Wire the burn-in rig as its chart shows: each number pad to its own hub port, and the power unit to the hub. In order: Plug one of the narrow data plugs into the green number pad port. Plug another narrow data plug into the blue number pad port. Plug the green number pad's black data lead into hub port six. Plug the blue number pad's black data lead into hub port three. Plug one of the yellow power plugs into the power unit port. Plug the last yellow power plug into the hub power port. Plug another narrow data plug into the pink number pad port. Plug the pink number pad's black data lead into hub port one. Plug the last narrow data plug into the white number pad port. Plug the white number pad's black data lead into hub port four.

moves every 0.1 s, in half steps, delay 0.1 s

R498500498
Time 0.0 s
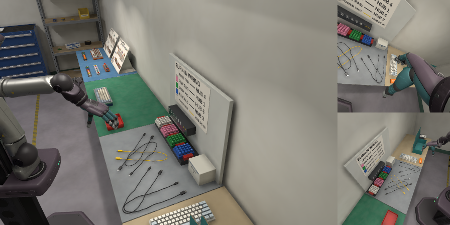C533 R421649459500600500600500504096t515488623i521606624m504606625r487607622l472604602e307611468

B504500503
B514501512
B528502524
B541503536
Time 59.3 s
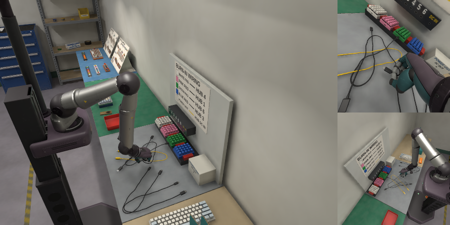C533 R453746504490599514580499559000t517538607i519552609m506545562r489543555l478542550e451609475

R512500502496570497500t502512493i503488492
R511500505496570499500t502514492i503487490
R509500505496570499500t502516491i503485489
R511500505496570499500t503517489i504484487
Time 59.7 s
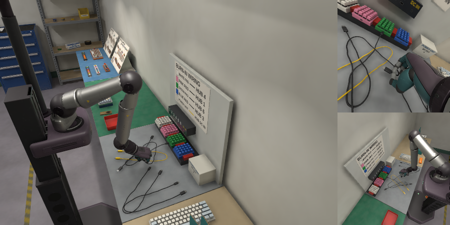C533 R456746505497599515597499523000t517538607i519552609m506545562r489543555l478542550e452611482

R511500505496570501500t503519487i504482485
R511502505496570501500t503520487i504481485
R511502507496570501500
R511502507496570501500t503518488i504483486
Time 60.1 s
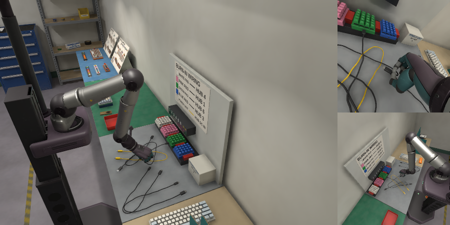C533 R458746506503599513599500483000t517538607i519552609m506545562r489543555l478542550e453612491

R511500507496572501500t503519487i504482485e494502547
R511500509496572501500i504481484e495502539
R511502509496570501500t503520487
R511502509498570502500
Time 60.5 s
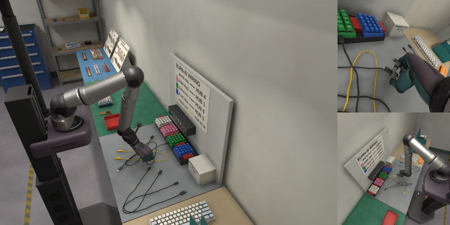C533 R460746507507599510586499450000t517538607i519552609m506545562r489543555l478542550e452612499

R511504509498570502500t503518488i504482486
R511504509498570502500t502515490i503485488
R511504509498570502500t502514491i503485489
R513504510499570504500t502513492i503487490
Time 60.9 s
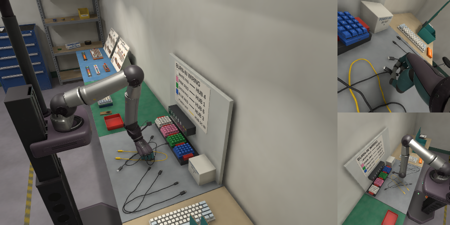C533 R463747508509599505556499417000t517539607i519552609m506545562r489543555l478542550e452613503

R513504510499570504500t501511494i502489492
R515506510499564504500t502512493i503487491
R513506508501560504500t502514491i503485489
R513506508500550502500t502513492i503487490
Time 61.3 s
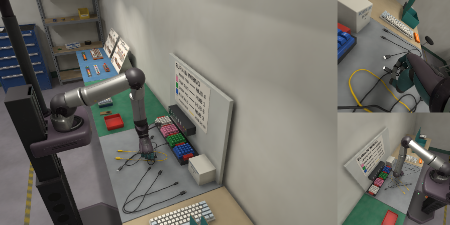C533 R465748510508600500519499402000t517538607i519552609m506545562r489543555l478542550e453617502

R513506506500542502500t502512493i503488491
R513506508500528502500t501510495i502490493
R515506506500516500500
R511504505500508500500
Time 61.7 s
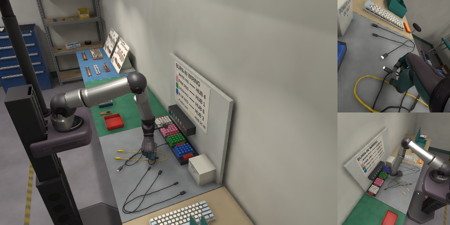C533 R467749512507600498493499400000t517538607i519552609m506545562r489543555l478542550e455621500

R506502501
hold
hold
hold
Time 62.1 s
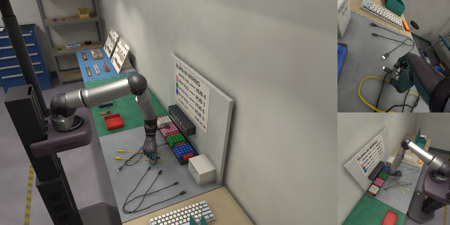C533 R469750512507600498490499401000t517538607i519552609m506545562r489543555l478542550e455622500

hold
hold
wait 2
R510498503498494500500
R525498505498486500500
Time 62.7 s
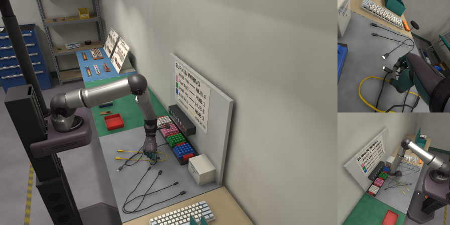C533 R469750512507600498490499401000t517538607i519552609m506545562r489543555l478542550e455622500

R540498509496480501500
R548498510494476503500
R552498511494474503500
R554498511494472503500
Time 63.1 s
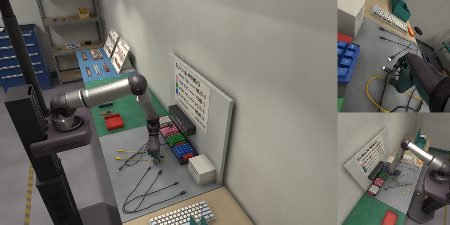C533 R476750514506600496501496400000t517538607i519552609m506545562r489543555l478542550e455623502

R554498511494470501500
R554498511494472501500
R548498512494476501500
R542498511496484501500
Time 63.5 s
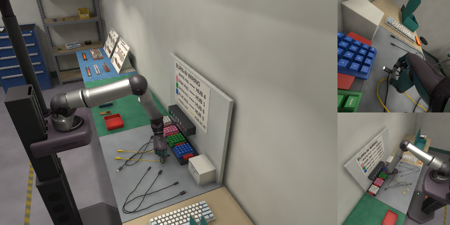C533 R485749516505600494517493402000t517538607i519552609m506545562r489543555l478542550e455625504

R530498510498490500500
R519498508
R510498503
hold
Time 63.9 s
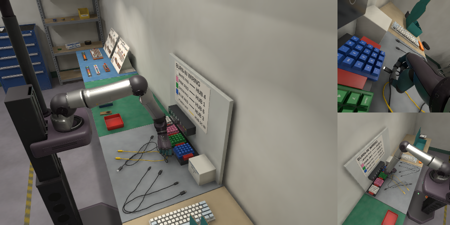C533 R490749517505600493523492403000t517538607i519552609m506545562r489543555l478542550e455626505

hold
hold
hold
R499500496500492498500
R501500494500484498500
